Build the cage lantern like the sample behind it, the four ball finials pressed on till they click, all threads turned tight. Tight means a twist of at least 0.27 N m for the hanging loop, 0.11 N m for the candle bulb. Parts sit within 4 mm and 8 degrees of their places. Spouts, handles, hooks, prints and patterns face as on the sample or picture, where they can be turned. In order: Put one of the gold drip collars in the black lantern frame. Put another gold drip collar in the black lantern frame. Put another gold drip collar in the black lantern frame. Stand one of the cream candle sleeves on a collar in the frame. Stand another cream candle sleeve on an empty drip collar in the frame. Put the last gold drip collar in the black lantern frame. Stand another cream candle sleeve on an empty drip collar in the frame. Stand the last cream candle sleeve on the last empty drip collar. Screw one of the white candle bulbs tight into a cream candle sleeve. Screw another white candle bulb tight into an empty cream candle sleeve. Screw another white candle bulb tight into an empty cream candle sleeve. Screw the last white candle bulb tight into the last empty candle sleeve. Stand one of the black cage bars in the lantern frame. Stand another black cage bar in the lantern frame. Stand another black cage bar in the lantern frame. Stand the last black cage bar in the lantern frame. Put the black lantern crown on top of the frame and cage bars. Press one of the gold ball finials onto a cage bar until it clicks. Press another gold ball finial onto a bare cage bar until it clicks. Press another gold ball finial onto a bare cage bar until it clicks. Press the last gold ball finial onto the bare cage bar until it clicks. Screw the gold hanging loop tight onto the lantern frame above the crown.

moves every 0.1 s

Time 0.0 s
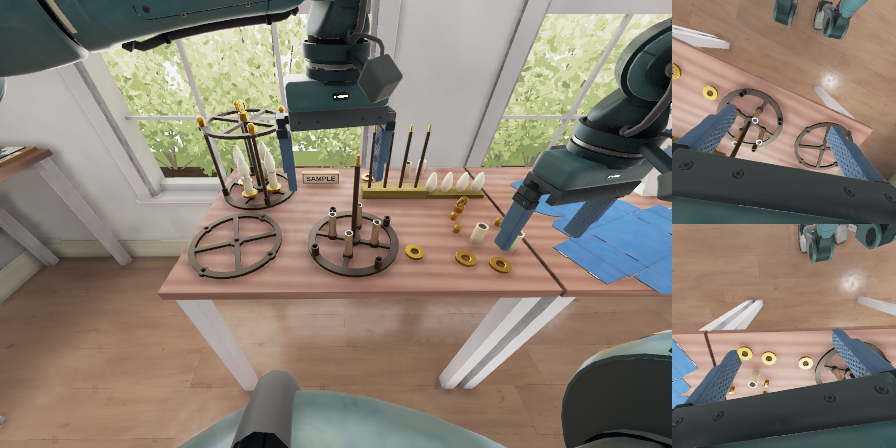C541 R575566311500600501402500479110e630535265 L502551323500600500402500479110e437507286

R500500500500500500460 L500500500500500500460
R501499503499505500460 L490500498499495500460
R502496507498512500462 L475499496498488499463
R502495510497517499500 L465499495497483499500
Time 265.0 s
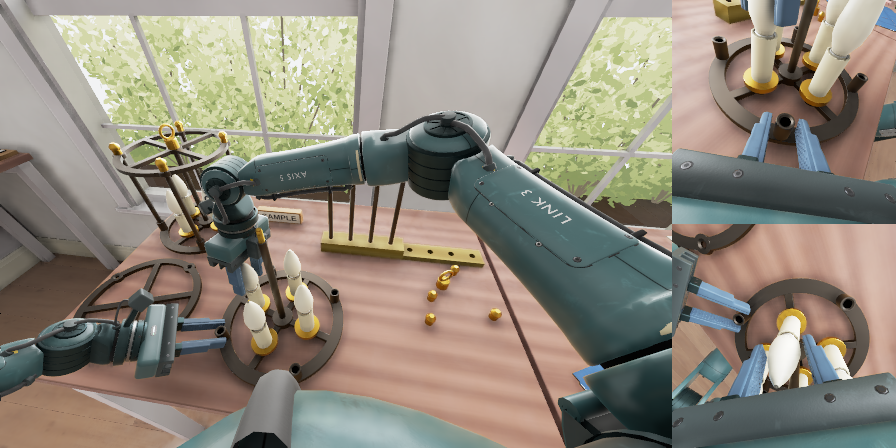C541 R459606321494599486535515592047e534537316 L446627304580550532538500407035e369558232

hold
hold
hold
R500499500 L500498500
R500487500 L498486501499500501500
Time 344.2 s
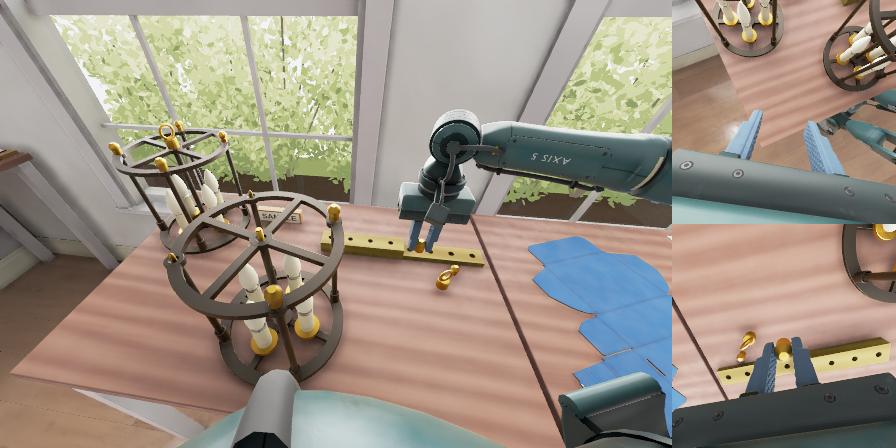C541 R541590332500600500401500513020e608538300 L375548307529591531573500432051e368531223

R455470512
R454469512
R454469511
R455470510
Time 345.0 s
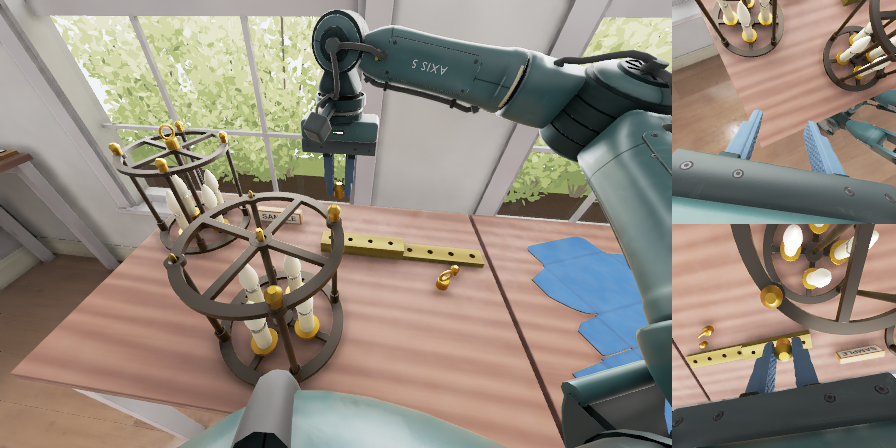C541 R502564341499600499401499512020e570524316 L375548307529591531573500432051e368531223

R449478506
R448482505
R447486504
R446492502502500501500
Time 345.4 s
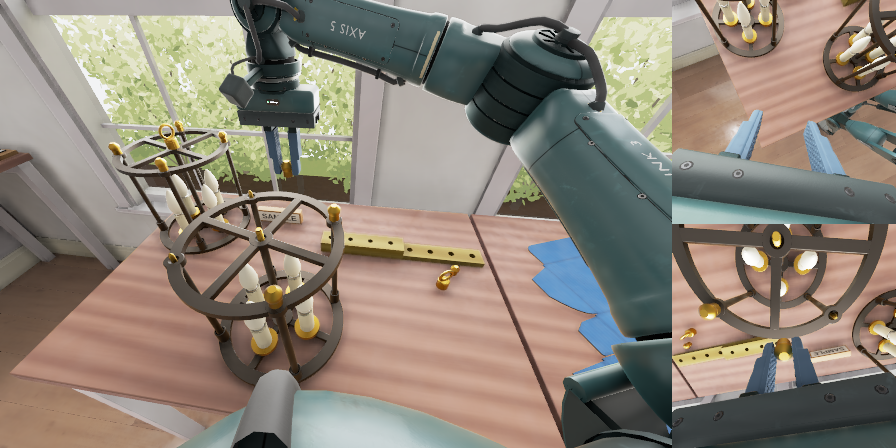C541 R479555343499600498401499512020e546519315 L375547307529591531573500432051e368531223

R447498502
R461509501
R477518501
R492514502
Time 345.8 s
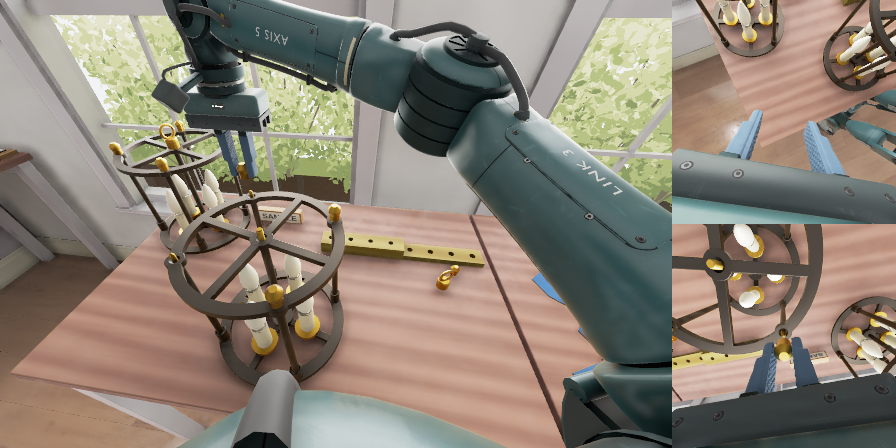C541 R462558343499600499401499512020e528521310 L375548307529591531573500432051e368531223

hold
R500501500
hold
hold
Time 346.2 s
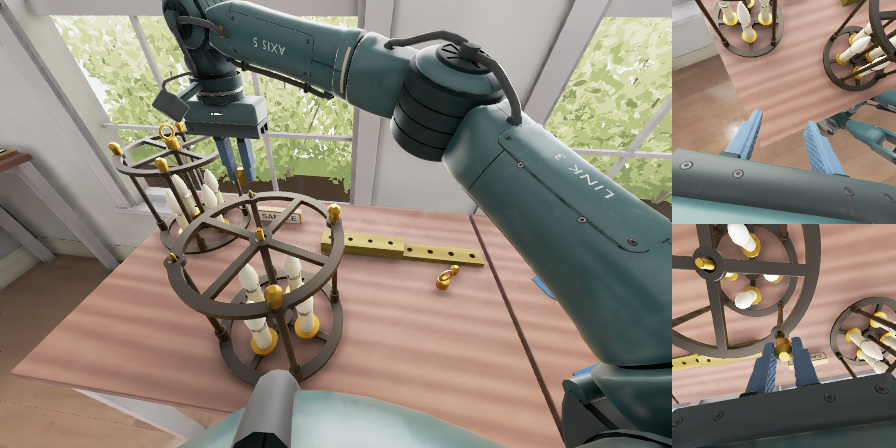C541 R462560343498600500401498512020e527521310 L375547307529591531573500432051e368531223

hold
R503505500499500500500
R505511499
R504513500
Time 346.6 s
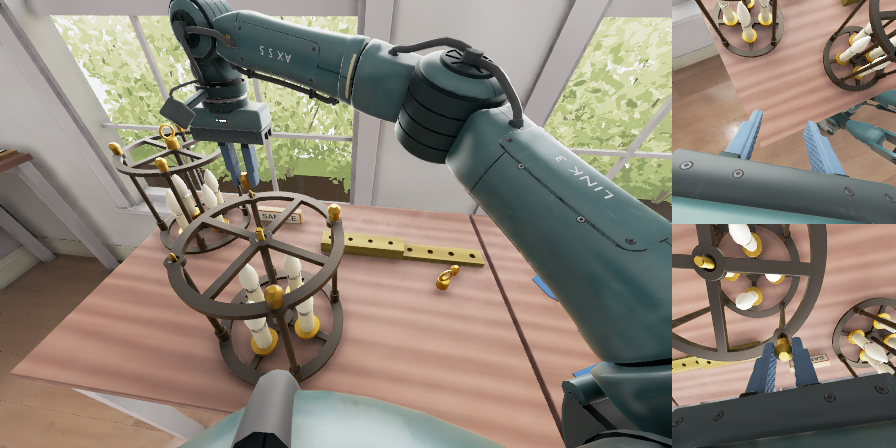C541 R463563343498600499401499512020e529523311 L375547307529591531573500432051e368531223

R501511500499500500500
R500509500
R500508500
R500508500
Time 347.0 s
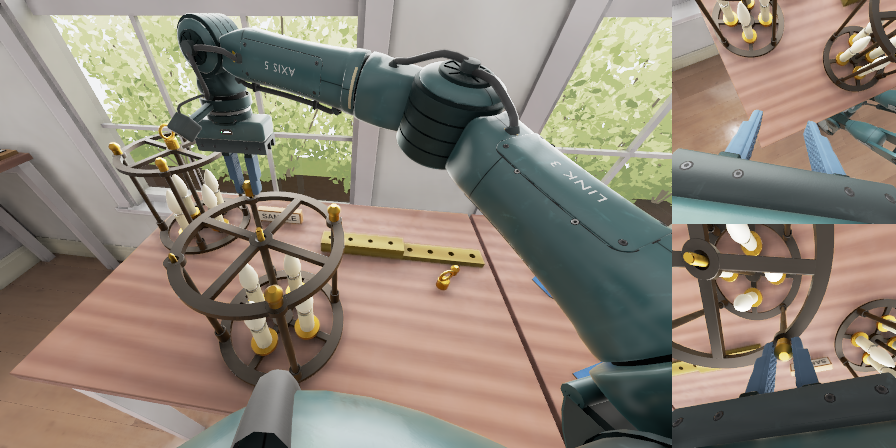C541 R463567343498600498401499512020e530525312 L375547307529591531573500432051e368531223

R500507500
R500508500
R500510500
R500511500
hold
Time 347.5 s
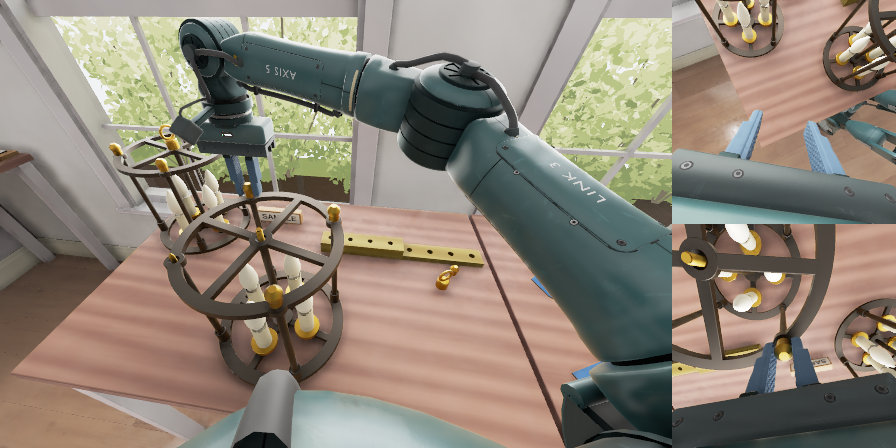C541 R463567343498600499401498513020e530525313 L375547307529590531573500432051e368531224

hold
R500507500
R500504500
R500500500
R500497500
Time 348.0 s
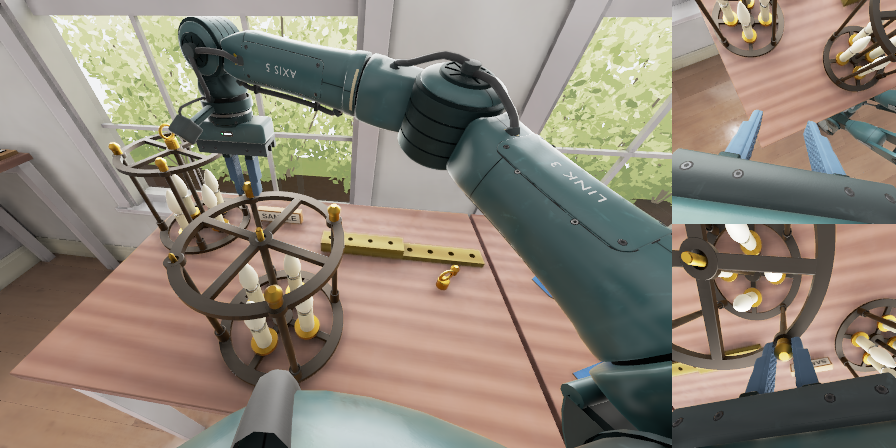C541 R463567343498600498401498513020e530525313 L375548307529591531573500432051e368531223

hold
R500497500
hold
R500498500
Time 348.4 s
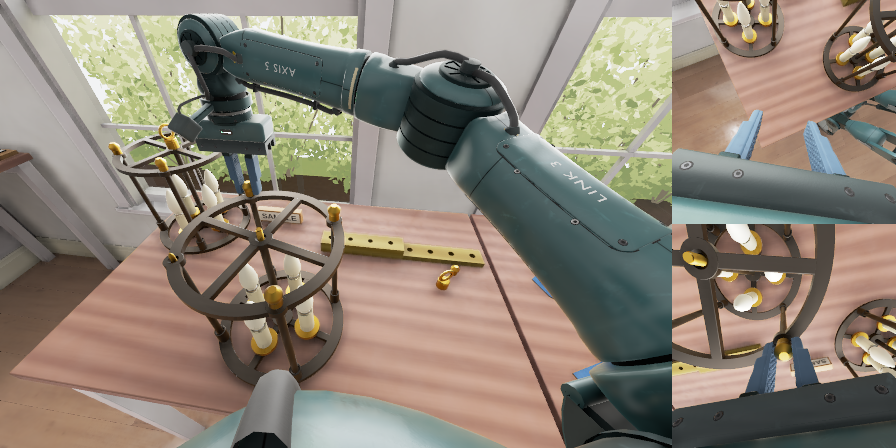C541 R463566343498600498401499512020e530525312 L375547307529591531573500432051e368531223

R500498500500500500518
hold
hold
hold
